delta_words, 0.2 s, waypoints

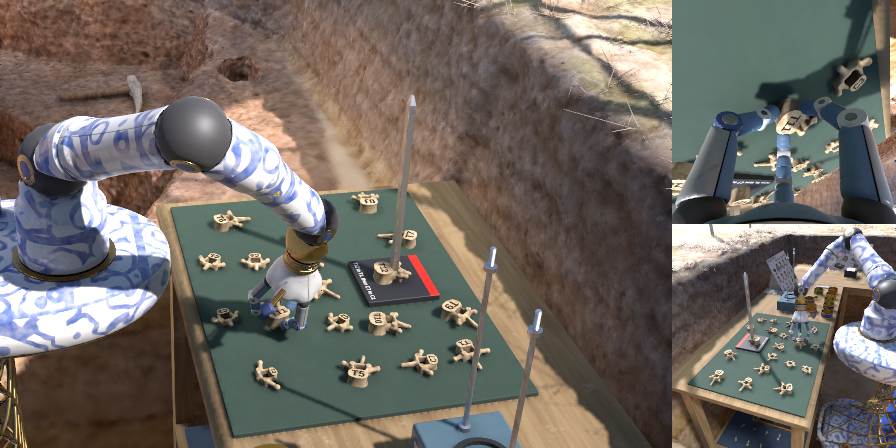R -28 1080 1474, -19 94 28, -51 -34 79, 32, tips 0 -15 146, 25 14 146, -25 14 146. Base. Camera 1110, 3 52 86, 100 -6 0

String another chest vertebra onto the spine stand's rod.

R up 5 close 15t500509496i486492494m514493494 B500500500
